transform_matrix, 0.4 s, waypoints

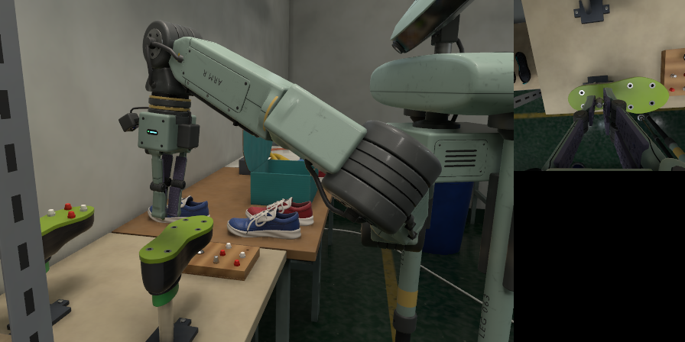R 642 52 234, 11 1 -99, -45 -89 -6, 12. Camera 568 680 420, -12 -97 -21, -99 12 0
matrix: 0.886 -0.451 0.106 0.642 -0.454 -0.891 0.011 0.052 0.089 -0.058 -0.994 0.234; gripper: 0.012

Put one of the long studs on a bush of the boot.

matrix: 0.931 -0.366 0.003 0.660 -0.366 -0.931 -0.001 0.087 0.004 0.000 -1.000 0.222; gripper: 0.008
